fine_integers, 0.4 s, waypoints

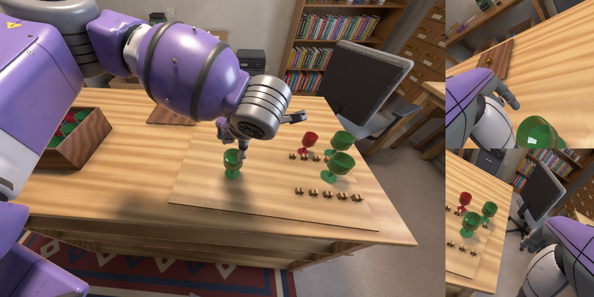R 345 -340 290, 0 0 -100, 100 0 0, 96, tips 15 -12 123, 21 106 124, 4 106 125, -13 107 122. L 462 100 130, 0 0 -100, -76 -65 0, 44, tips 15 -6 124, 15 -87 125, 6 -44 74, -10 -40 66. Base. Head 20 48. Camera 170 27 459, 63 23 -74, 34 -94 0
34490,-34027,29035,-22206,-22208,-6,9600,1497,-1204,12306,2111,10565,12424,396,10633,12532,-1253,10669,12163,46236,9961,13046,-28492,13173,11,4371,1485,-647,12431,1535,-8678,12522,649,-4357,7387,-984,-4036,6607,0,0,0,3468,8367

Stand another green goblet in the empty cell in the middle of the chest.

34487,-34018,29042,-22207,-22206,-7,9600,1492,-1200,12307,2112,10562,12425,393,10631,12533,-1256,10666,12164,46222,9986,9877,-28494,13183,11,4386,1493,-626,12429,1538,-8696,12522,651,-4391,7321,-981,-4041,6518,-6,12,0,3465,8367
